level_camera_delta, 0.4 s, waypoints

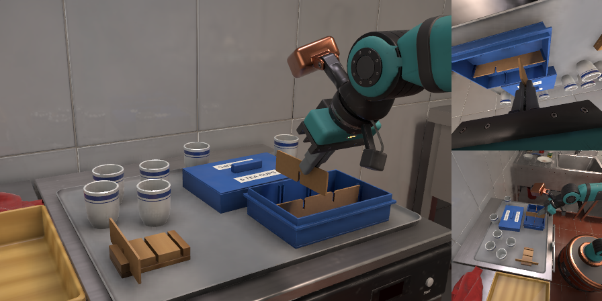R 141 243 694, -31 79 53, -87 -1 -50, 2. Camera 1211, 0 30 95, 100 -2 0

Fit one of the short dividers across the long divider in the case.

R566506536500500500498
